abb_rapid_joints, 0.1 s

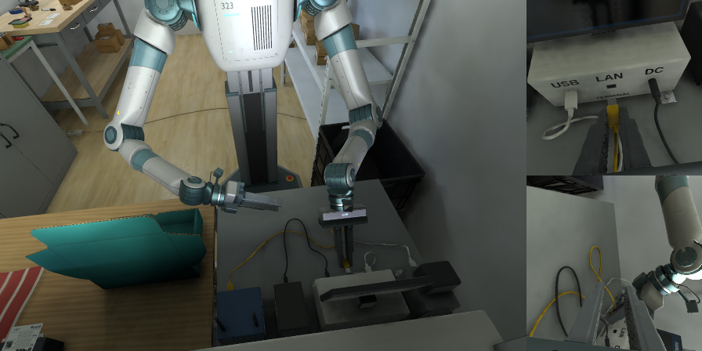R joints 30 35 -56 96 107 -37 -148, 548 15 123, 12 94 -32, 25 28 93, 28. L joints 28 23 -40 92 10 -67 40, 726 189 44, 65 -2 -76, -2 -100 1, 15. Torso joints 804. Base. Camera 1012 -55 788, -67 5 -74, 13 99 -5
T_ROB_R: MoveAbsJ [30.2,34.6,-56.3,96.0,106.8,-37.1,-147.8], vmax, fine, tool0;
T_ROB_R: g_MoveTo 27.8;
T_ROB_L: MoveAbsJ [27.8,23.0,-40.3,92.3,10.1,-67.2,40.2], vmax, fine, tool0;
T_ROB_L: g_MoveTo 14.8;
Set_torso [803.5];
Set_base [0.0,0.0,0.0];

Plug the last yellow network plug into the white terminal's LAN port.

T_ROB_L: MoveAbsJ [28.6,22.4,-40.3,91.3,9.9,-67.4,40.0], vmax, fine, tool0;
T_ROB_L: g_MoveTo 0.0;
